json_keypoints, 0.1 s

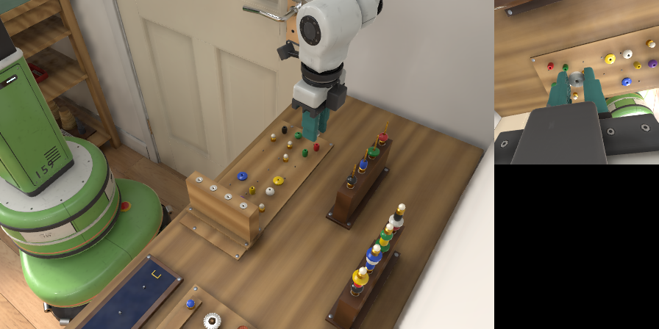R 788 175 124, 0 0 -100, -13 -99 0, 21. Base. Camera 1015 -381 688, -38 55 -75, 84 54 -3
{"arm": {"points": [788.3, 175.0, 243.9, 791.1, 195.4, 124.0, 785.8, 155.0, 123.9]}, "base": [0.0, 0.0, 0.000]}

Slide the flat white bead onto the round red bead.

{"arm": {"points": [823.2, 195.3, 280.2, 824.3, 205.7, 160.3, 822.0, 185.4, 160.2]}}
